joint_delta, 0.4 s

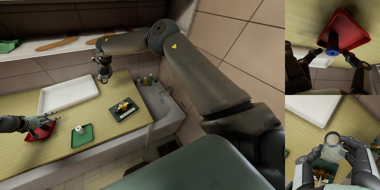R joints 111 1 -129 60 -41 19 -152, 765 18 220, 41 22 -89, 66 -74 12, 48, tips 0 -32 145, 23 26 146, 0 33 146, -23 24 145. L joints 77 68 -92 92 -52 -24 37, 627 484 73, 47 16 -87, -34 94 -1, 54, tips 0 36 145, 23 -102 129, 0 -35 146, -23 -102 129. Torso joints 778. Base. Camera 129 -27 663, 62 -26 -75, -38 -92 0

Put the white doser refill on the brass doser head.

R500501500501500500500485t500515497i500495499m500486497r500498499 L533516528554429498530502t500501500i500500500m500500500r500500500 B500500500
